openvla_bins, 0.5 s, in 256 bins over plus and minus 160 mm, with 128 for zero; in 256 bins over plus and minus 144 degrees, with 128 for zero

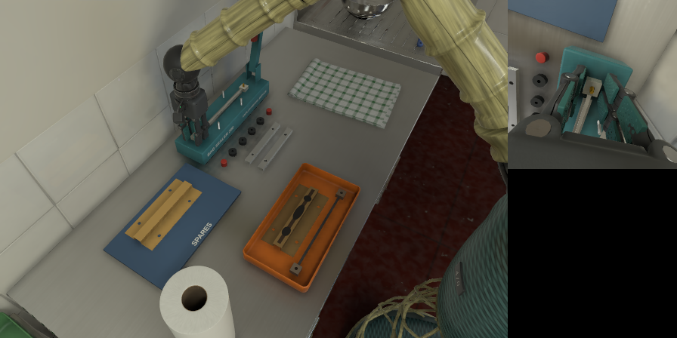R -164 -99 1047, 1 62 78, -86 -40 33, 29. Base. Camera 832, -1 -62 -78

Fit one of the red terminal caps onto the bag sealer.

136 107 111 128 128 128 67 128 128 128
